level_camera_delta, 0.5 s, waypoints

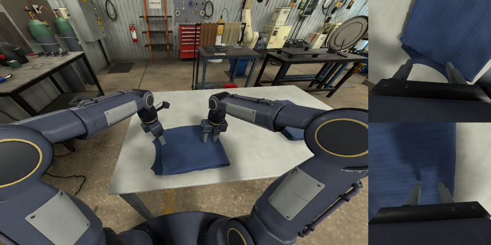R 130 485 397, -4 100 0, 99 4 14, 43. L -124 455 390, 13 99 8, 57 0 -82, 80. Base. Camera 1338, 0 68 73, 100 0 0

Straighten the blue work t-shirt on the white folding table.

R520487474498500509500 L540498543495452504481 B500500500
